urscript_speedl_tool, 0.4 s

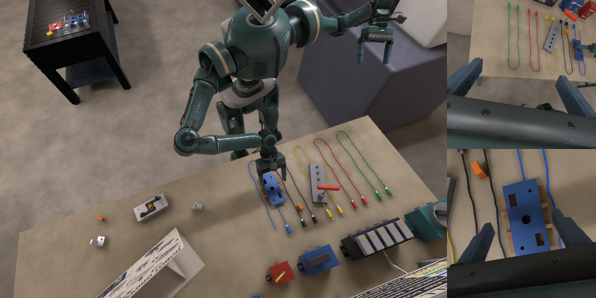R 141 956 381, 17 86 -49, -94 -1 -33, 86. L 551 704 786, -6 68 -73, -97 -23 -13, 110. Base. Camera 1025, -6 87 50, 100 7 0

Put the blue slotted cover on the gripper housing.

speedl(in_tool([-0.014, 0.008, 0.038, 0.02, -0.01, 0.02]), a=5) # right
rq_move(55) # right
speedl(in_tool([0.000, 0.000, 0.000, 0.00, 0.00, 0.00]), a=5) # left
rq_move(0) # left
set_base([0.000, 0.000, 0.000])
